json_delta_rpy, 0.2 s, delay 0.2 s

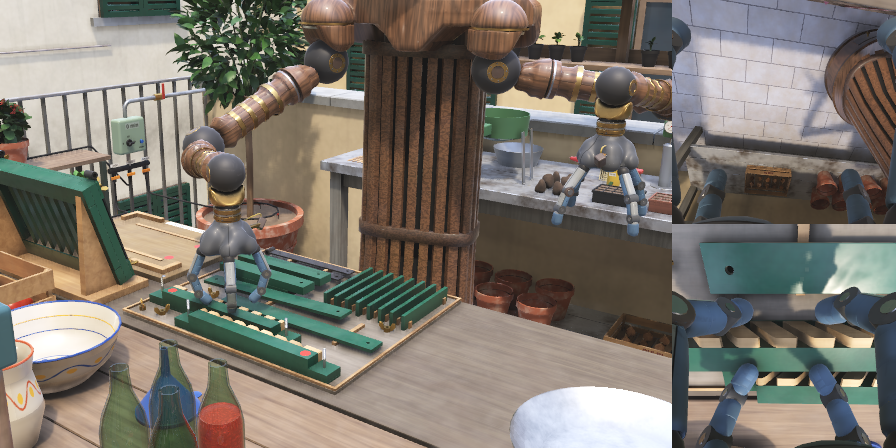R 757 -190 65, 1 0 -100, 86 52 1, 80, tips 0 -51 179, 51 0 179, 2 49 178, -49 -3 178. L 394 550 244, 0 0 -100, 63 -77 0, 195, tips 0 110 179, 110 0 179, 0 -110 179, -110 0 179. Base. Camera 2086 582 728, -89 -35 -31, -37 93 1

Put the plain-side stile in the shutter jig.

{"right": {"position": {"x": 0.1, "y": 0.1, "z": -1.0}, "grip": 0.43, "middle": {"middle_x": -0.9, "middle_y": 1.0, "middle_z": -0.2}, "ring": {"ring_x": -0.4, "ring_y": 1.1, "ring_z": 0.1}}}
